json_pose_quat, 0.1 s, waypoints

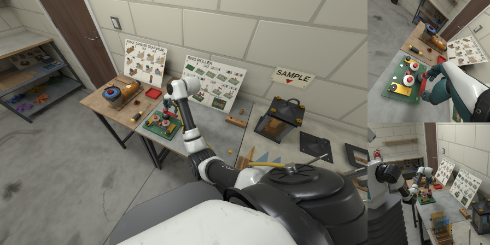R 556 -159 172, 1 0 -100, 87 49 1, 36, tips 15 21 124, 24 72 126, 6 73 125, -10 40 64, -21 39 59. Base. Head -22 52. Camera 62 -31 701, 57 -23 -79, -38 -93 0
{"arm": {"position": [0.556, -0.159, 0.172], "rotation": [0.003, 0.504, 0.864, 0.003], "gripper": 0.036, "thumb": [0.015, 0.021, 0.124], "index": [0.024, 0.072, 0.126], "middle": [0.006, 0.073, 0.125], "ring": [-0.010, 0.040, 0.064], "little": [-0.021, 0.039, 0.059]}, "base": [0.000, 0.000, 0.000], "head": [-0.385, 0.908]}

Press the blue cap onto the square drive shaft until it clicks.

{"arm": {"position": [0.472, -0.195, 0.156], "rotation": [-0.001, 0.590, 0.807, -0.001], "gripper": 0.037, "ring": [-0.010, 0.041, 0.066]}, "head": [-0.377, 0.909]}
